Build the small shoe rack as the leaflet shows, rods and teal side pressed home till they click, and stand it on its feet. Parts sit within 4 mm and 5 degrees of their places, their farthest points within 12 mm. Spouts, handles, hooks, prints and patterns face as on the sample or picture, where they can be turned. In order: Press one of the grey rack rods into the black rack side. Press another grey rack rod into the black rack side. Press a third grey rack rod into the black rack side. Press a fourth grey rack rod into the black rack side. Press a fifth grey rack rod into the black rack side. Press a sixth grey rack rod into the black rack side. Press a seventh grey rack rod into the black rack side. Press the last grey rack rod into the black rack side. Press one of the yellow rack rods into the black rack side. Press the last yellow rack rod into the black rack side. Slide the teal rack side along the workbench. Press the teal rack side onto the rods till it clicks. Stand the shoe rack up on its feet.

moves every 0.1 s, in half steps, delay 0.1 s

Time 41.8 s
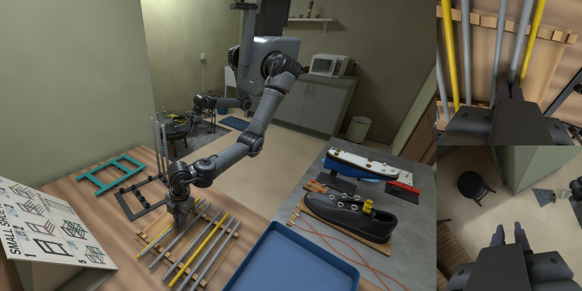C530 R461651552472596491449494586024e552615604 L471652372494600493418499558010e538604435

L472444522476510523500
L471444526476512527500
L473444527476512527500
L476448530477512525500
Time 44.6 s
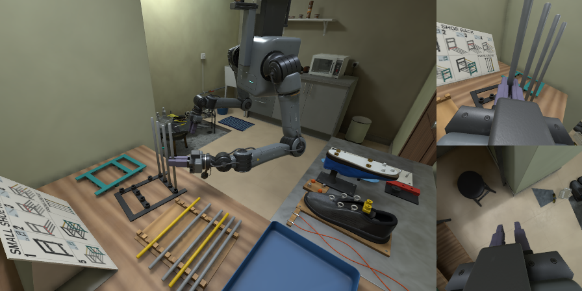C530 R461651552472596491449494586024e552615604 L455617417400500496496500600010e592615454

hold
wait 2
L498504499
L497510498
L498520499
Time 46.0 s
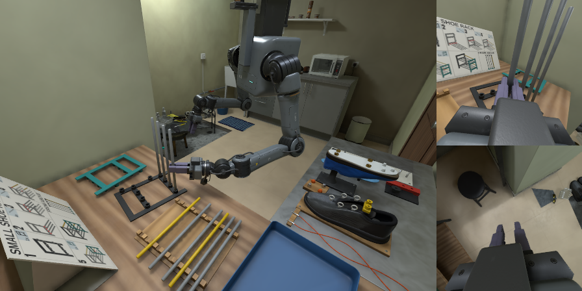C530 R460651552472596490449494586024e552615604 L455624417400498496496500600010e592615454

L503510502501500496510
L500504500501500496516
L500502500
hold
hold
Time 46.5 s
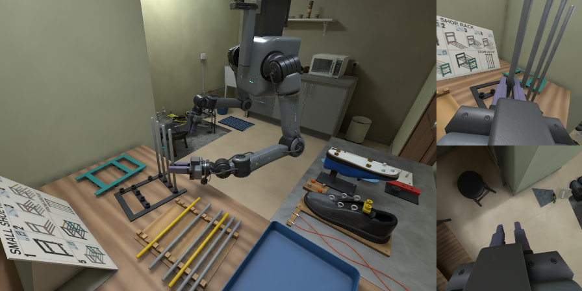C530 R461651552472596491449494586024e552615604 L455624417400499496496500600023e591615454

hold
L510498500
L524496500
L543496499501500498500
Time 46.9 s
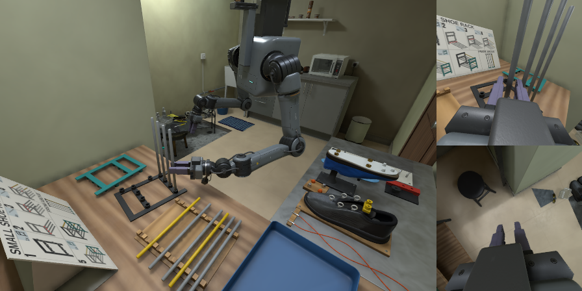C530 R460651552472596490449494586024e552615604 L456624417400500496496500600026e592615454

L551496494502496494500
L542502486505490489500
L528512478508486481500
L514518470511482478500
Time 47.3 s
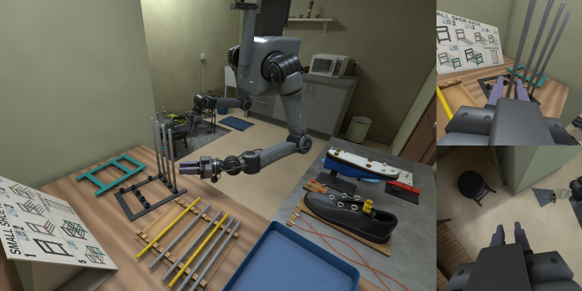C530 R461651552472596490449494586024e552615604 L466624415401507491491497600026e601613457

L506522465512480477497
L503524465511480474500
L500524466511480474500
L498524464513478472500
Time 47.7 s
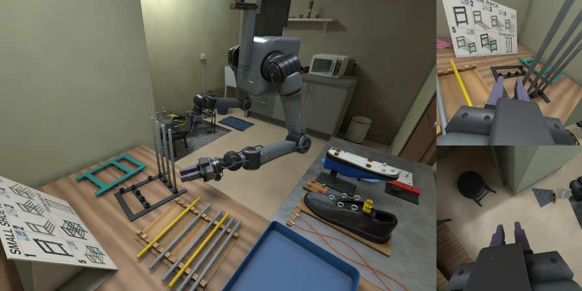C530 R461651552472596491449494586024e552615604 L468629407406527478475492596024e600613458

L498522464513478472500
L498518464511480474500
L501518464514480473500
L502520462514482473500
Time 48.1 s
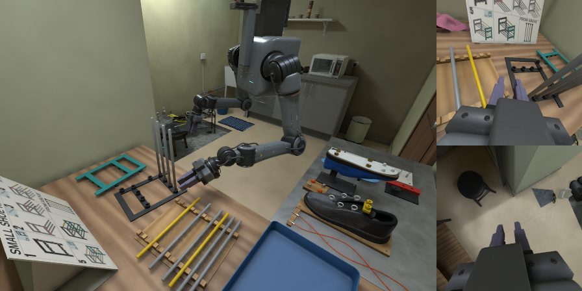C530 R461651552472596491449494586024e552615604 L467634399418548467458489590023e594615456

L504520461514482473500
L505520462514482473500
L507520463514482473500
L508520461517482473500
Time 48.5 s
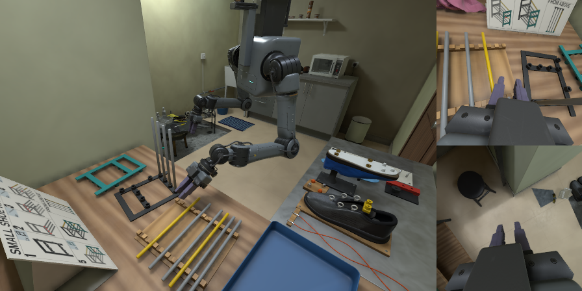C530 R461651552472596491449494586024e552615604 L468638391435567464443489582023e584616451

L508518461517482473500
L508516461517482473500
L512514462517484473500
L512512462519486474500
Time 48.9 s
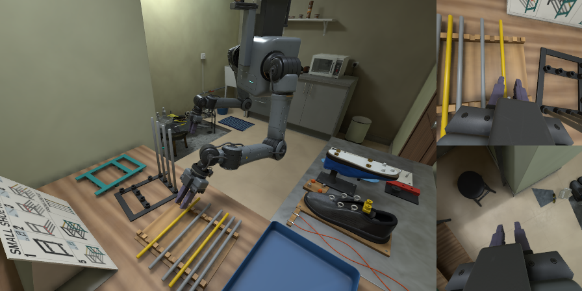C530 R461651552472596491449494586024e552615604 L471642382455583466431492572023e569616448

L514514463520486475500
L517514463520486475500
L517516463521486474500
L517516466520486475500
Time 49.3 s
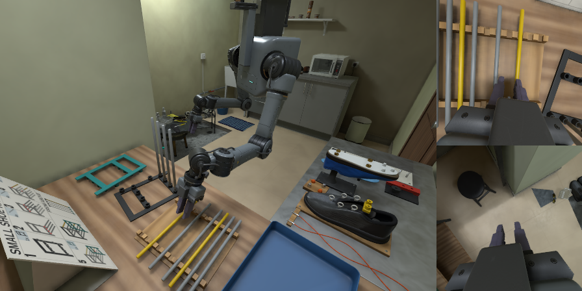C530 R461651552472596491449494586024e552615604 L474645374475594476423495563023e552613445

L516514467518488478500
L515510476513492485500
L509506487509494491500
L505504493503496495500
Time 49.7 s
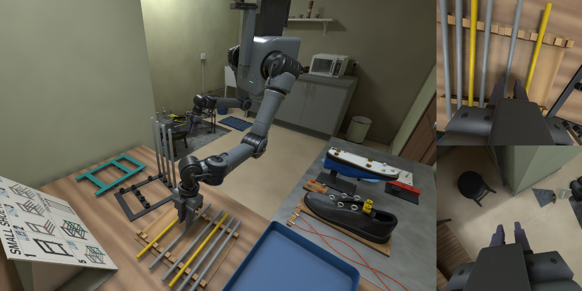C530 R461651552472596490449494586024e552615604 L477648367490599488418499557023e542607438

L501500498
hold
hold
L500510500504500498500
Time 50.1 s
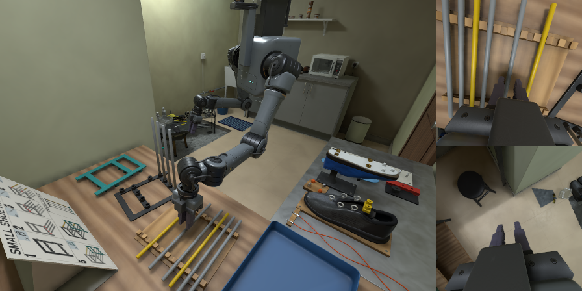C530 R461651552472596491449494586024e552615604 L478648367492599488417500556023e542606436

L502522501506500495500
L502532501510500493500
L503540502514502490500
L503534502511502491500
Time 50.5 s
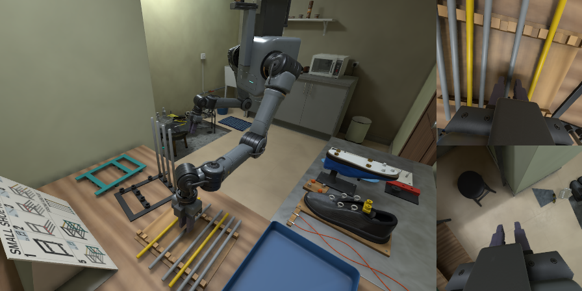C530 R461651552472596491449494586024e552615604 L478654367496600495417500556023e541604434

L502524501508500496500
L502512501
L502504501501500498500
hold
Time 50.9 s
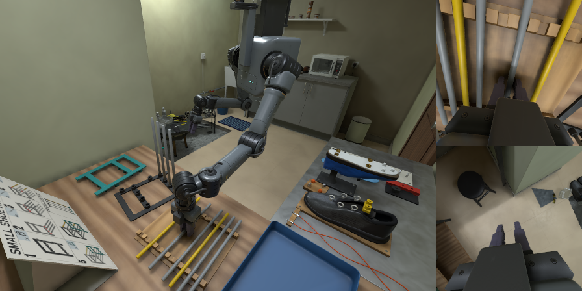C530 R461651552472596490449494586024e552615604 L478658368499600500417499556023e539602431

L500500500500500500477
hold
hold
hold
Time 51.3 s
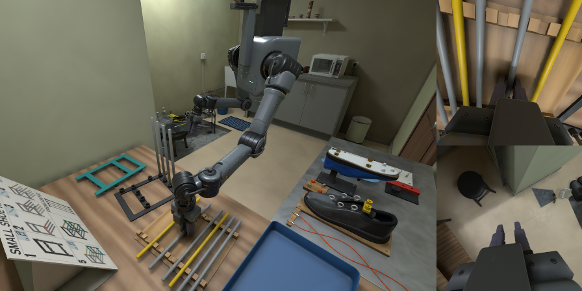C530 R461651552472596491449494586024e552615604 L478658368500600500417500556014e539602431

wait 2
L500498500
L497490500496500502500
L491478499494500505500
L478466499489502509500
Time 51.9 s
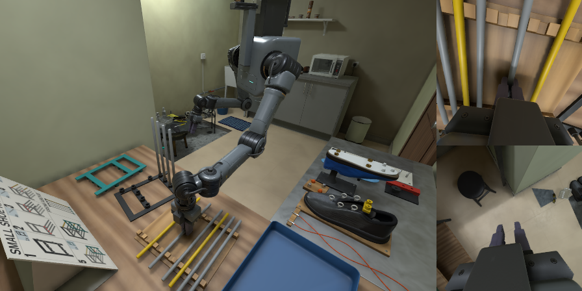C530 R461651552472596491449494586024e552615604 L478658368499600499417500556010e539602432

L461454499482504514500
L443448501477508518500
L430448502475510521500
L426448504474512523500
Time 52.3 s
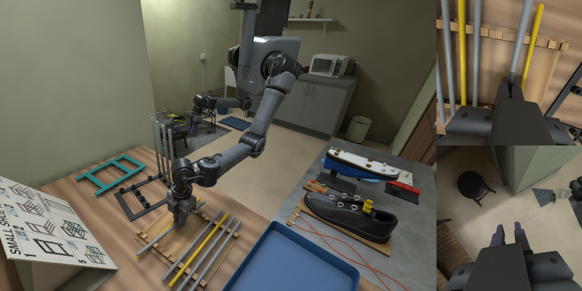C530 R461651552472596491449494586024e552615604 L470648368489598486419499559010e540604434

L427448506474512526500
L431448510477514528500
L436450511479514526500
L440454511480516528500
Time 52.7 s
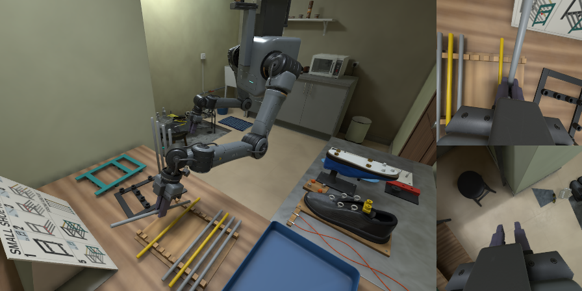C530 R461651552472596491449494586024e552615604 L454637369469590470426497567010e543605433

L445456512482516529500
L449460513482518529500
L452464515485518528500e525500486
L456464517486518530500e523502489
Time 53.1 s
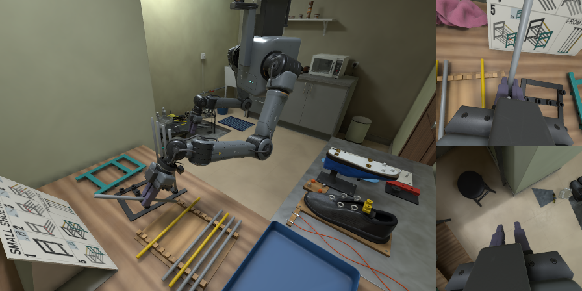C530 R461651552472596491449494586024e552615604 L441627372447576463436493576010e548605431

L457468519486520530500
L460472521487522528500
L465474522489522529500
L466476523490522527500
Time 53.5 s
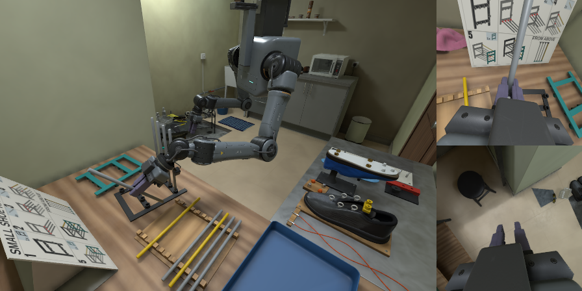C530 R461651552472596491449494586024e552615604 L431620376427558465450489586010e552606429

L467478526491524526500
L467482528493526527500
L469486529494528525500
L471488533495528524500
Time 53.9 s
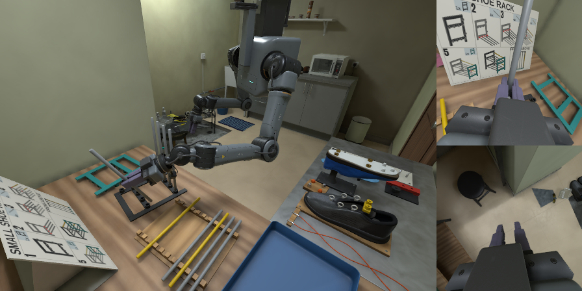C530 R461651552472596491449494586024e552615604 L424615382411539477470487594010e553606430

L472488536495530524500
L471490541495530521500
L473492545496532519500
L474494550497532518500
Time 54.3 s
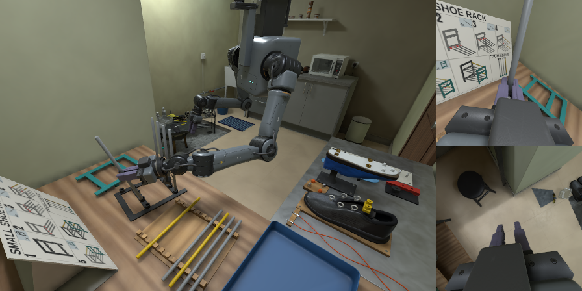C530 R461651552472596491449494586024e552615604 L418613389403524494491487599010e551605428

L476494554496532517500
L477494563496534517500
L479498571497534515500
L481502578495534514500
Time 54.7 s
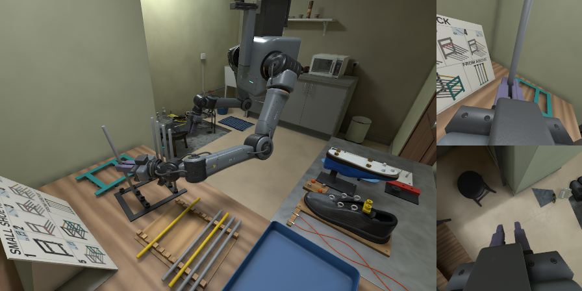C530 R461651552472596491449494586024e552615604 L412612402403509522521492597010e544600425

L485506580493532513500
L488514568496526509500
L492520553498520506500
L495520531499512504500
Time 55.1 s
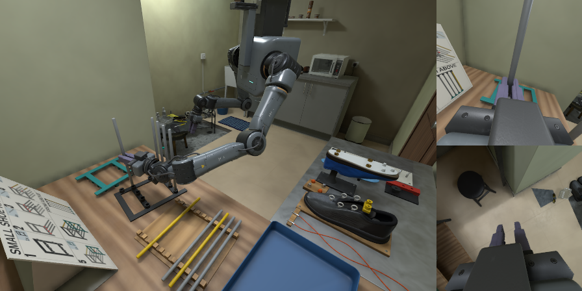C530 R461651552472596491449494586024e552615604 L408613419410501544544498590010e536595423

L496516512
L498508503
hold
hold
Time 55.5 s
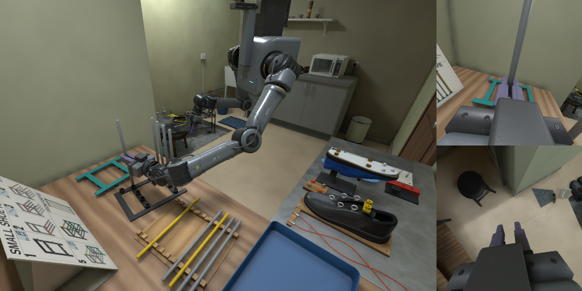C530 R461651552472596491449494586024e552615604 L407617423413500548548499587010e532593423

L500506500
L500514500
L498522499
L498526499
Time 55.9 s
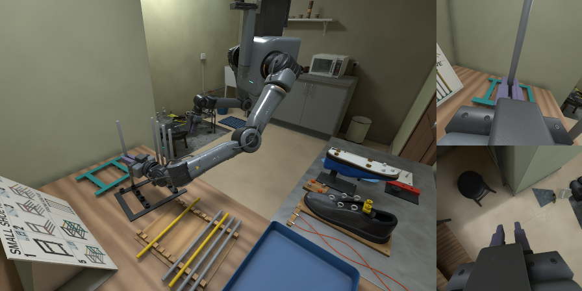C530 R461651552472596491449494586024e552615604 L407618423412500548548499588010e531592423

L502528501
L504528501
L504524501
L508526503
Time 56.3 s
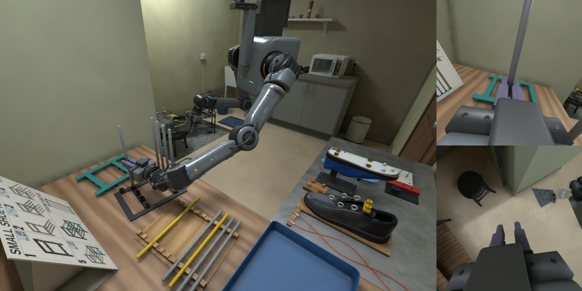C530 R460651552472596490449494586024e552615604 L407623423413498548548500587010e528590423

L508526503
hold
hold
hold
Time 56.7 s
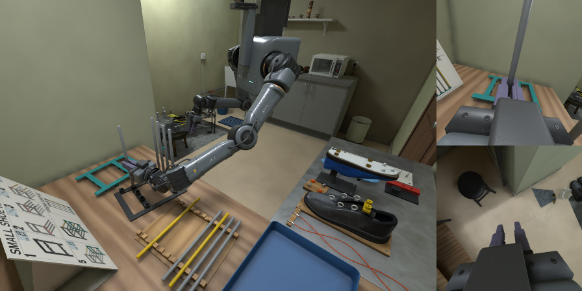C530 R460651552472596490449494586024e552615604 L407624423413498548548500588010e528590424

L503510502498500496510
L500504500498500496516
L500502500
hold
hold
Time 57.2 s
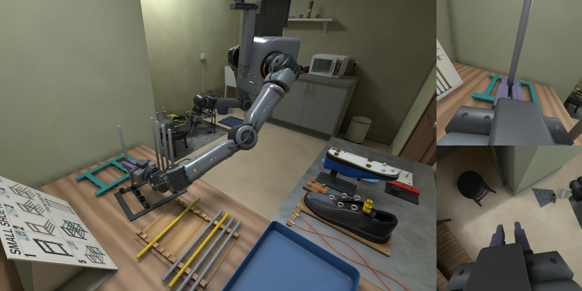C530 R461651552472596491449494586024e552615604 L407624423413499548548500587017e528590423

L501498496
L510496493
L522494484501498498500
L534496463501494496500
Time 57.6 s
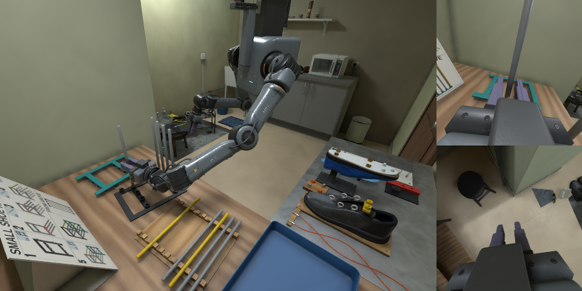C530 R460651552472596490449494586024e552615604 L408624423412500548548500588026e529590423

L539496442499488494500
L535500420499480492500
L529506405501472488500
L527510404499468487500
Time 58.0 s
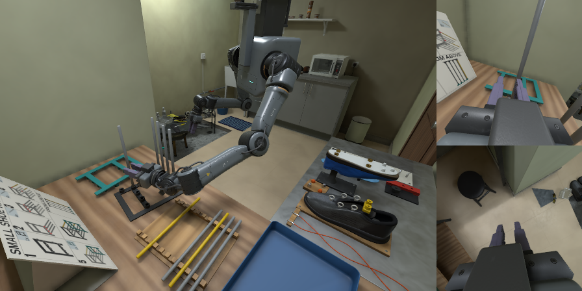C530 R461651552472596490449494586024e552615604 L416623410408504540540498592026e540596421

L530512411498466486492
L530514421498466486500
L527516431498466486500
L525518441498466486500
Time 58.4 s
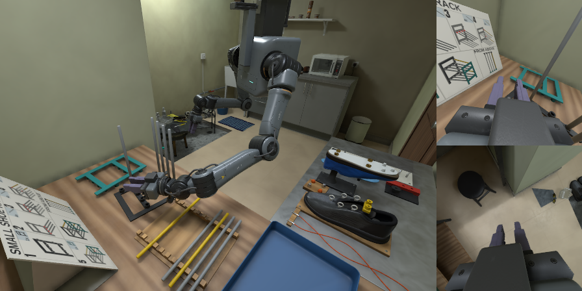C530 R461651552472596490449494586024e552615604 L422626390402515516515496599021e551600421

L523520450499466484500
L521520456499466484500e518524533
L521520461499466484500
L520524465499468484500
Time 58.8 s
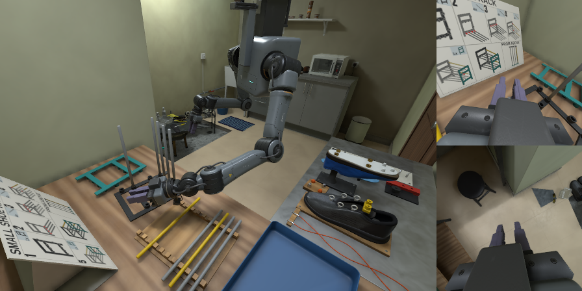C530 R461651552472596491449494586024e552615604 L428630378404526490489497599018e557606427

L523524467500468483500
L528522468501468481500
L528524471502470480500
L531524473505470479500
